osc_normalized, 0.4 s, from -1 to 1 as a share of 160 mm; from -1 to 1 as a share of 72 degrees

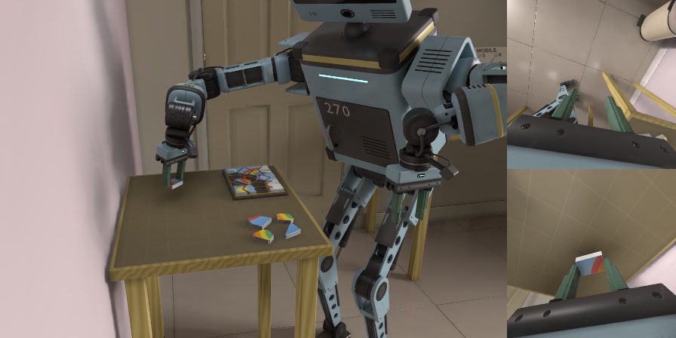R 566 -299 54, 5 -22 -97, 98 20 0, 44. L 340 338 94, 0 0 -100, 91 -41 0, 52. Base. Camera 1185 766 542, -62 -70 -35, -75 66 -1

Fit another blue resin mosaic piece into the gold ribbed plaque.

[-0.394, 0.321, 0.003, -0.003, -0.005, -0.563, 0.29, 0.000, 0.000, 0.000, 0.000, 0.000, 0.000, 0.05, 0.000, 0.000, 0.000]
